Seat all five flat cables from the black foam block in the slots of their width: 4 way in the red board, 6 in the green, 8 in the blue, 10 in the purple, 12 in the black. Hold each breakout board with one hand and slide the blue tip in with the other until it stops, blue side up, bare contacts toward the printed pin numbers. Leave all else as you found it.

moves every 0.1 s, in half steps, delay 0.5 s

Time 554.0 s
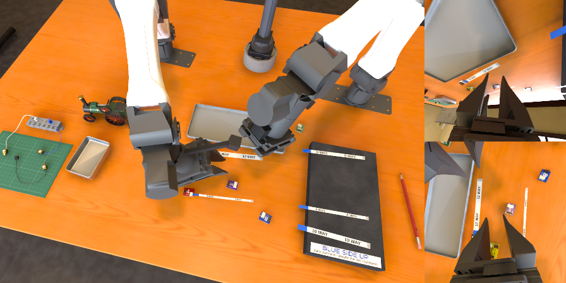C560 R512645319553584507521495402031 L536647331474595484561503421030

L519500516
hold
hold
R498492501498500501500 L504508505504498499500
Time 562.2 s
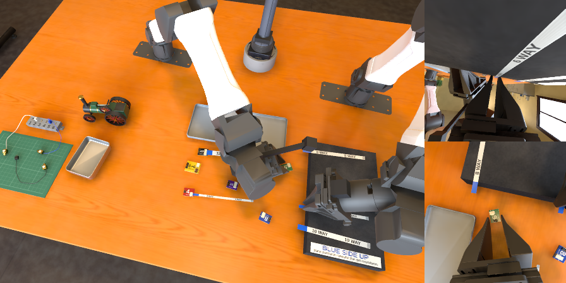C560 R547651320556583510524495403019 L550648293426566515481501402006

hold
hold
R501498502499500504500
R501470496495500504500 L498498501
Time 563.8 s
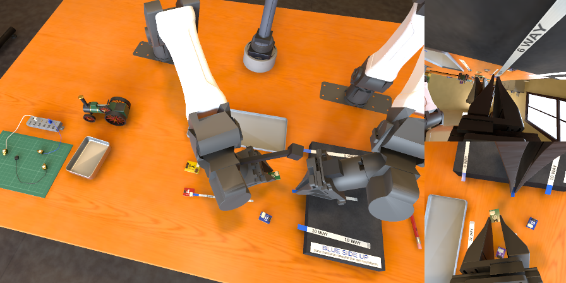C560 R533641307555583504516494401019 L545644303423564502498501400006

hold
hold
hold
R502504501500500500500 L497498490499500502500
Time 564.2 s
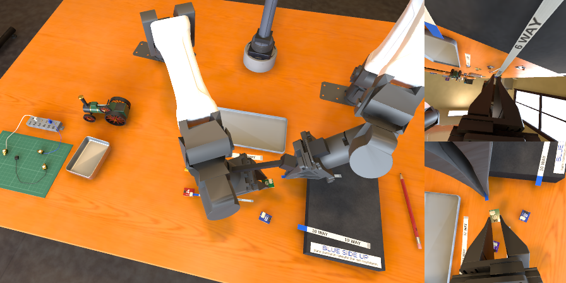C560 R532642306555583505515496401019 L540642309423563493510501401006

R502498499 L500498485
L498500484499502504500
R502498501 L495500481
L488500485500502506500
L479498491
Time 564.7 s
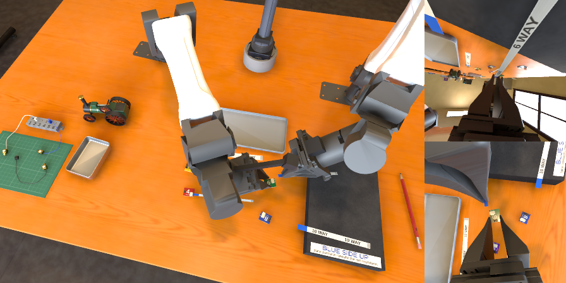C560 R533642306555583504515495401019 L539642309423563492510501401006

L481496493
L485496492498500501500
hold
L490498494
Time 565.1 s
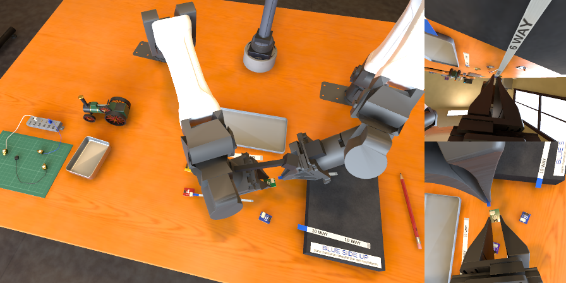C560 R533642306555583504515495401019 L539643308422562493510502400006

hold
hold
L498506501502500499500
L501512504504498499500
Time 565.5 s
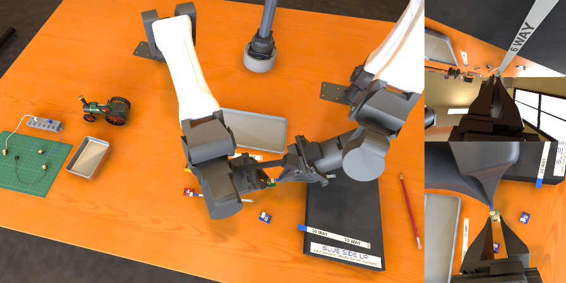C560 R533642306555583504515495401019 L537643307422562493509501400006

L500516506
L498516507
L496510501502500499500
L491504496500500500500
L489502497
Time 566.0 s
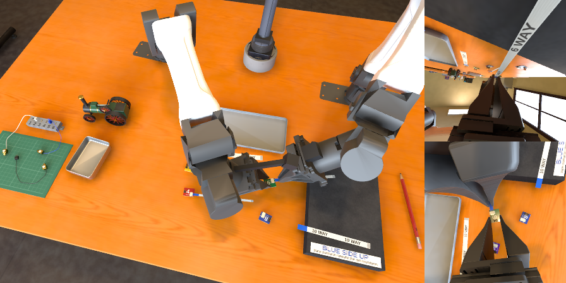C560 R533642306555583504515495401019 L537644307422562493510502400006

L489498497499502502500
L490488492497502505500
R504496501 L491478488493504506500
L491478488
L489478489494504508500
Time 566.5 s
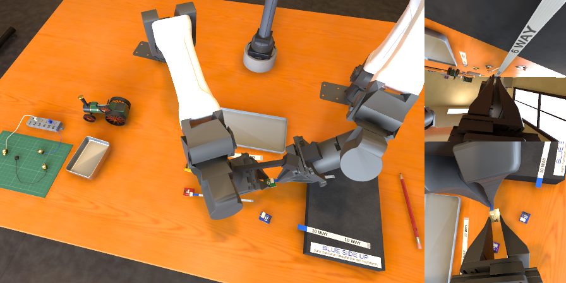C560 R533642306555584504515495401019 L537644307421561493510501401006

L487478489
hold
hold
R507494502499498496500 L483482492
R511492503 L478486496496504507500
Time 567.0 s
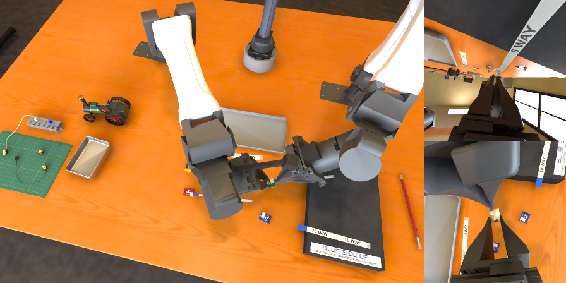C560 R533642306555584504515495401019 L537644307421561493510501400006

R516490504500496494500 L477484492496504507500
R521488509500496492500 L473484493494506508500
R525486508499494490500 L473484493
R527486509 L473484493
R527484509
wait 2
R530482512499494488500 L473480493494506510500
R535480513 L469478494
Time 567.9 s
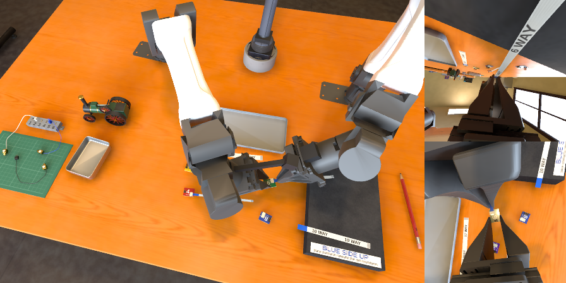C560 R533642306555583504515495401019 L536644307421561493509501400006

R542476518500492484500 L462474492492508510500
R549470522499490482500 L454468492491512513500
R559464525500488477500 L447458490488514516500
R568456527499486473500 L441450487484514519500
R577452531498484471500 L434444485481516522500
R584446535497482468500 L425438483480518524500
R591442537499480465500 L419432483478520527500
R598438542498478463500 L415426484475522532500
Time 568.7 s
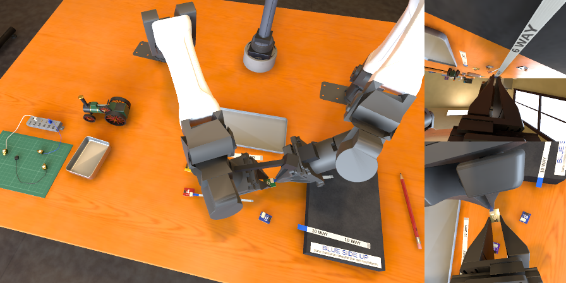C560 R533642306556583504515495401019 L535644307422563494509502400006

R601436543 L417420483475522536500
R603436542498478461500 L421416482471522539500
R603436542 L423416484472522543500
L425418485473522545500
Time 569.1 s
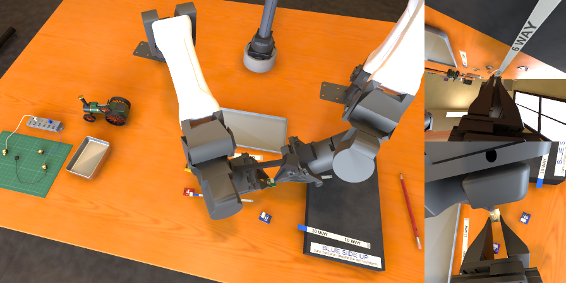C560 R534642306556583505516495401019 L535644307424564495509503400006

L427420485471522545500
L430422486473522545500
hold
L430420486
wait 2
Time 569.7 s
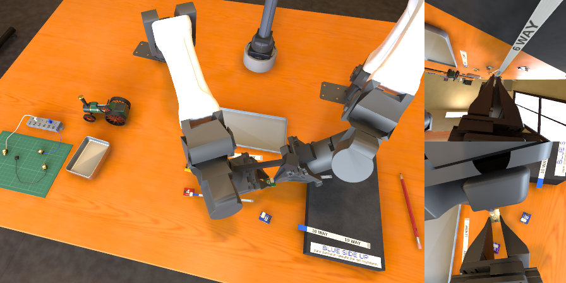C560 R534641307557582505516495401019 L534643307422563495509503400006

R594442539499480465500 L429426492475522536500
R584448533498482469500 L431434498478520533500
R565458526498486476500 L444446499482516526500
R546470516498490484500 L458460499486510518500
R527482507497494490500 L473472501489506513500
R508492500497498497500 L486486504493502506500
R499496496498500501500 L493492506497500503500
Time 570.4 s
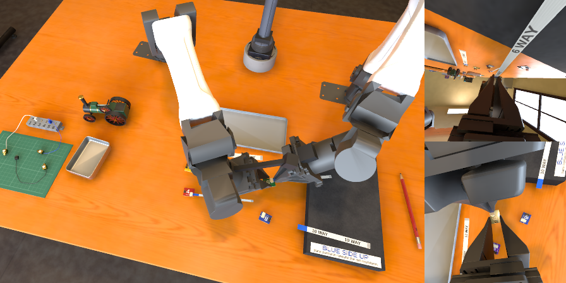C560 R534642307556583505516495401019 L534644308421561494509503400006

R492502494499502502500 L498498507498498501500
R492500492 L500498506
hold
hold
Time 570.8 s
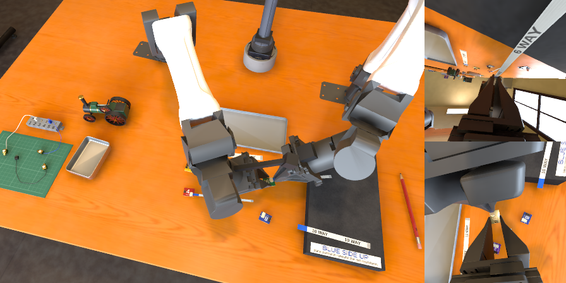C560 R533642307556583505516496401019 L535644308421561494510503401006

R501498496 L495496505
R503498497498500501500 L493494504499502502512
R500498494
R500496494
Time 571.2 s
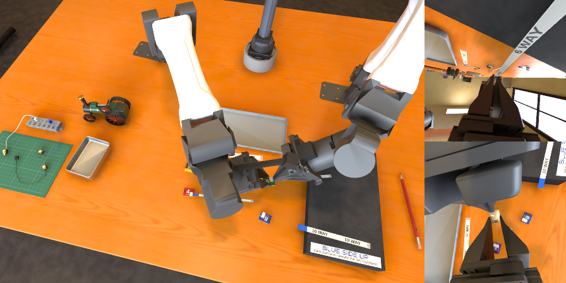C560 R532642306555583505515496401019 L535644308421561493511502401006

hold
L497492503
L507492502499500502500
R501504498 L517488502
R502520501501500502500 L525476499
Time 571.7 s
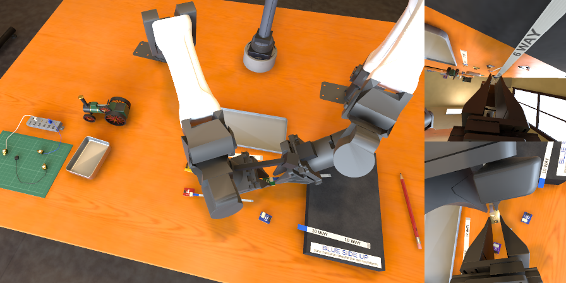C560 R533642307555583505516496401019 L535644308421561493511502401018

R501540504504502505500 L528466496499500502500
R502556506504502507500 L524466498
R504562507502500508500 L515470496
R506560507502500508500 L507476496495502504500
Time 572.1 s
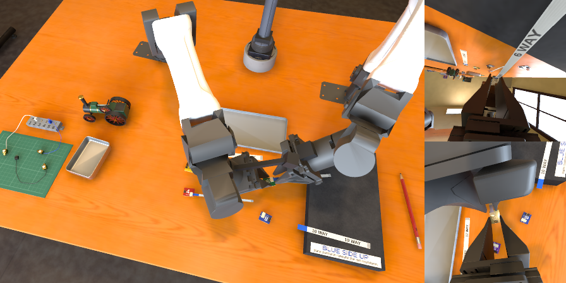C560 R533641306555583505516496401019 L536643308421561492511501401018

R506556507
R504546505504500505500
R502536506
hold
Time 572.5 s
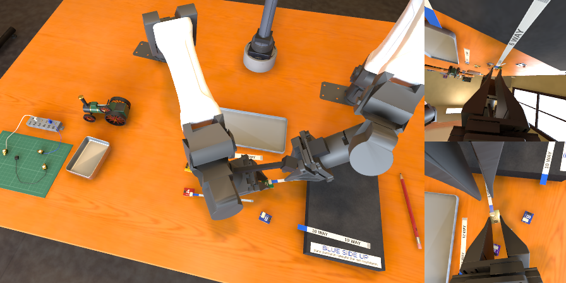C560 R533647306553584504515495401019 L540640308422562492512502401018

hold
R499526504503500503512
hold
hold
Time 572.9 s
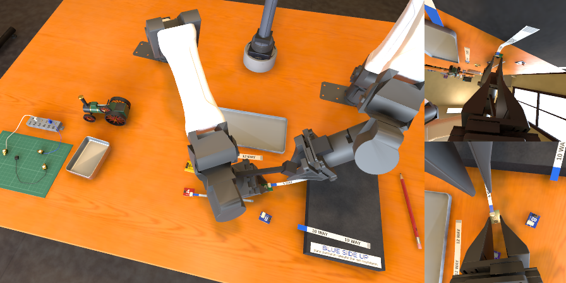C560 R534652307552585504515496401019 L541639308421561492511501401018

R501526502
R501522502
R502498499499500502500
R499470498494500502500
R490458503494502500500
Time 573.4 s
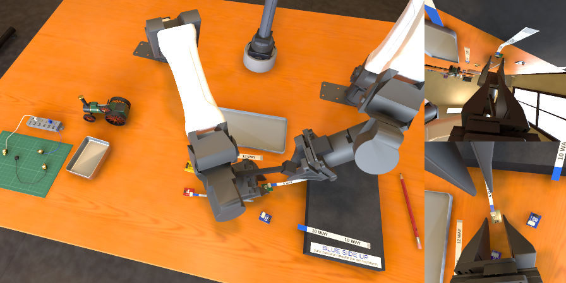C560 R534652307552585505516496401031 L541639308421561492512501401018

R477450515493502496500 L495490497498502501503
R454454546495504495500 L479502499499510490500
R430462571495506495500 L459516501501518473505
R414474594495508495500 L424532502501532450500
R407484606495506497500 L402544506500542432504
R407492615499506496500 L390550507493550423500
R413494615499506496500 L393550511490550420500
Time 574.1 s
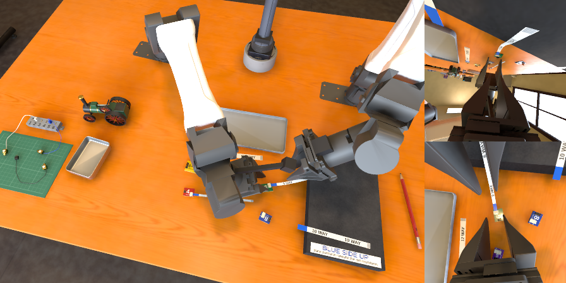C560 R531649310552585505515496401031 L540639308422562492511501401021

R430494594499504496500 L416544513490542434500
R451492565497502497500 L443534511491530451500
R476492534 L475522513496518470500
R490492515 L489514507498508486503
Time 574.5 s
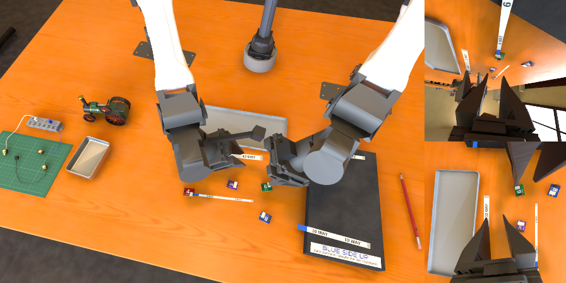C560 R515645327553585500510494401031 L526644307445583505491500400029

L497510503
L498508501
hold
hold
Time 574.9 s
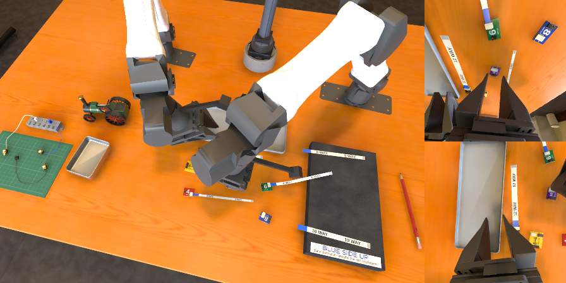C560 R503645342553585499507495400031 L511650308480598507468501405029

R501494502499500498500 L505520503503500495500
R501496502 L509532504
L510536499503498495500
R500496500 L513536494501496496500
L511530493
L509528495501496498500
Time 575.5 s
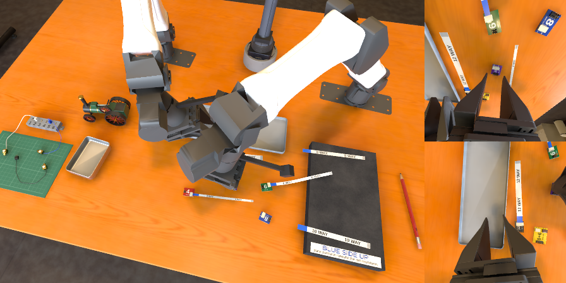C560 R502645343553585500507495400031 L510651309483598508467502406032

L509526495501496498500
hold
hold
L509526495501496498493
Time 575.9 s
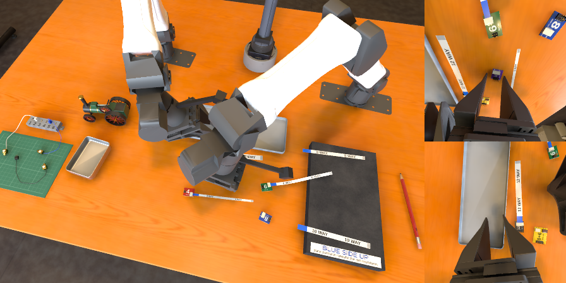C560 R502645343553585500507495400031 L511654309484598508468502405032

hold
L512526499503498495493
L512526499503498495500
L513526501503498495493
hold
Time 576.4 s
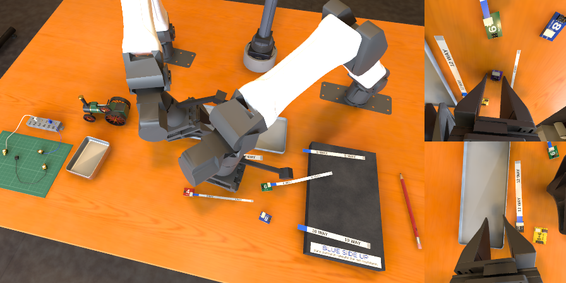C560 R502645343553585500507495400031 L511654308483598507468501405025

L513526501503498495493
hold
hold
L508494498500498500500
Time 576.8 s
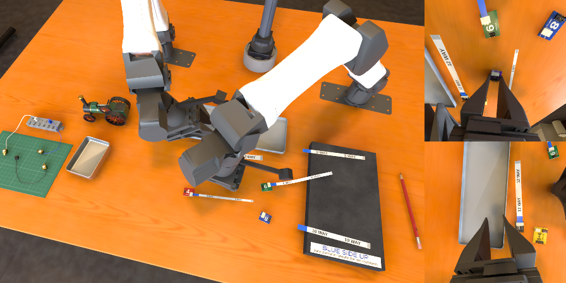C560 R502645343553585500507495400031 L511654308482598507469501405019

L505466496499496502500
L522456504499484502500
L539454514498468501500
L558464523497454503500
L566480528497446503500
L554504523497458503500
L532524512498474501500
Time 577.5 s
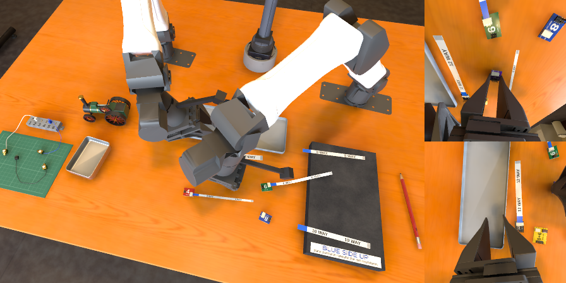C560 R502645343553585500507495400031 L512653309483598507471502404019

L518538505501488498500
L513540503503494495500
L508530500
L508522498501498496500
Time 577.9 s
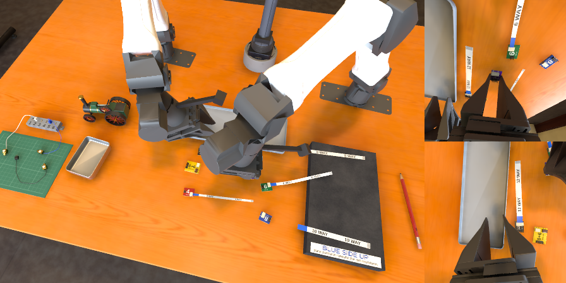C560 R502645343553585500507495400031 L523650314481598502500502400019

L508522498
hold
L508522498501498496512
hold
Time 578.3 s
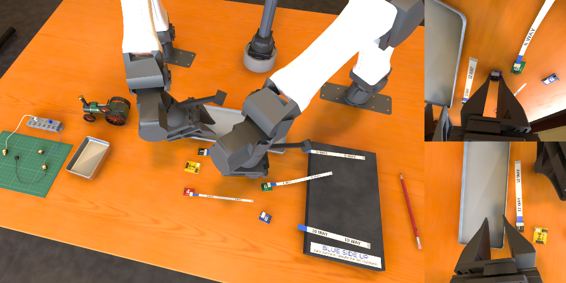C560 R502645343553585500507495400031 L524654315482598501504502400019

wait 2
L506518492
L504492491498498499500
R502496499 L503466487495500504500
R512492492502500499500 L503444482496502507500
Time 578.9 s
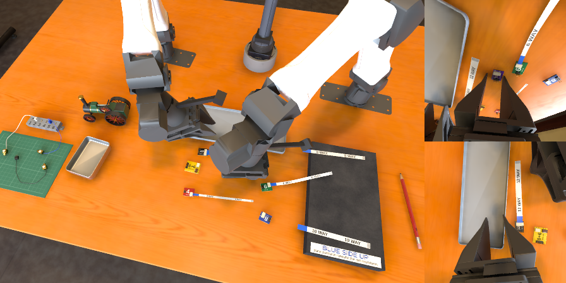C560 R502645343553585500507495400031 L524654316482598502504503400031

R523488479 L507432473495506514497
R546488448502500499500 L523438454495510528500
R567492419 L544454434497516540500
R582500399 L566474414497520551500
R586506398504500501500 L575488403501524556496
R575520411 L578500400506526559500
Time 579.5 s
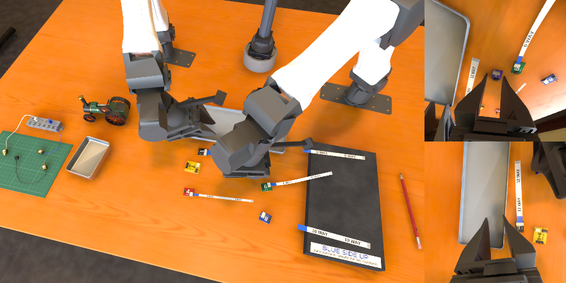C560 R503645343553585500507496400031 L526651315482598503503504400030

R560530432 L575502403509526556500
R538536458502500501500 L562506417511522549500
R522534475 L547508429511518541500
R509526489 L529508455507510527500
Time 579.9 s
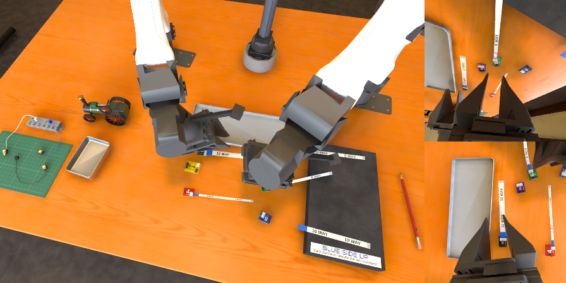C560 R515643327554584499507495400031 L534644301458591504493501400024

L510508476506504515497
R505508495 L500504494504502507497
hold
hold
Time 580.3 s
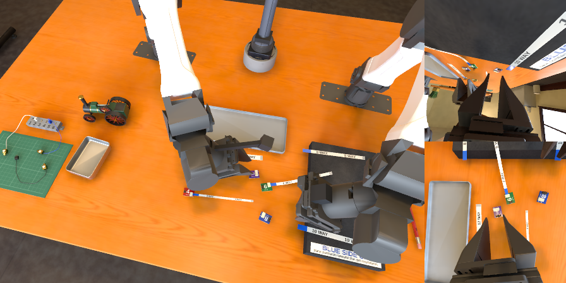C560 R525646316555584500507495400031 L547645285432572517476501403024

hold
hold
hold
R504516499501502502500 L492504502498502501500
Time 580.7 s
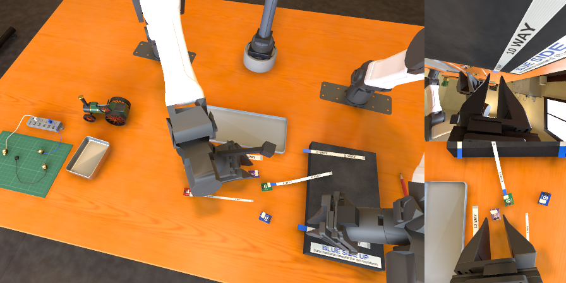C560 R525648315555584501507496400031 L550645281427565521473501404021

R503526503502500501500 L488504508496502501500
R504536505502498501500 L490510509
R505542509501496502500 L491508513496502501500
R505540509501496502500 L491500506
R505534509
R502526508
hold
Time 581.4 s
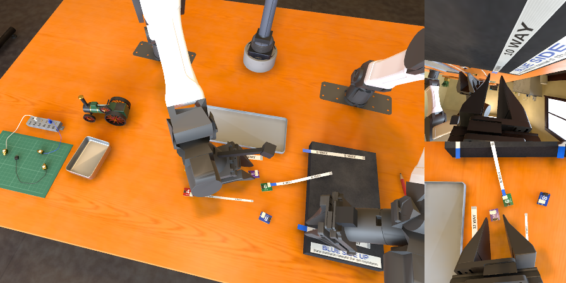C560 R526649315555584500507496400031 L548647281427565521473500404021

L499492502498500499500
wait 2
R502526508501498502493 L498496501498500501493
L498498501500500500500
hold
R503528503501498504493 L499498502500500500495
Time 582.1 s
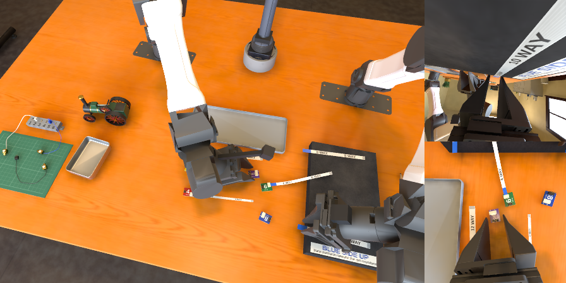C560 R526652315555584500508495400031 L548648282427565521472499404021

hold
R502526506502498506493 L497498503500500500496
hold
hold
R502502501499498504500 L496490507
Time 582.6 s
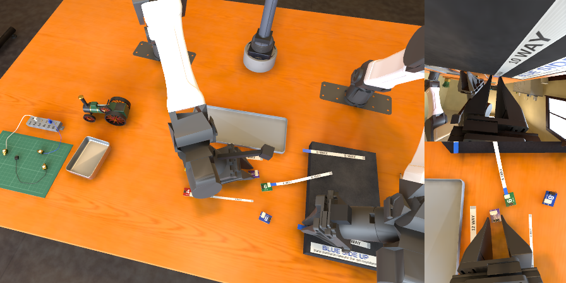C560 R526652316556583500508495400019 L548648282427565521472499404010

R502478499495498504500 L492482517498498501500
R496462495495502504500 L485476537498492501500
R491448490496504501500 L480476557498486501500
R499436490 L473478576498482501500
R511432493 L469482585499478502500
